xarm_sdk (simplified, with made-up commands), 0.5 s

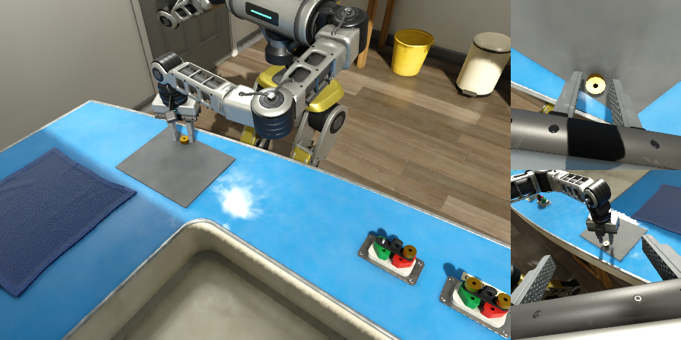R 250 -246 323, 46 77 -44, 86 -50 2, 110. L 395 -26 35, 0 0 -100, 58 -81 0, 35. Base. Camera 784 671 688, -48 -51 -72, -71 70 -3
right.set_servo_cartesian([250.0, -245.8, 323.1, 177.8, -64.1, 61.9])
right.set_gripper_position(850)
left.set_servo_cartesian([395.2, -26.3, 35.1, -180.0, 0.2, 35.7])
left.set_gripper_position(273)
base.move(0.0, 0.0, 0.0)

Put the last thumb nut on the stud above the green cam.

left.set_servo_cartesian([395.5, -26.0, 26.4, -179.9, 0.2, 35.2])
left.set_gripper_position(2)
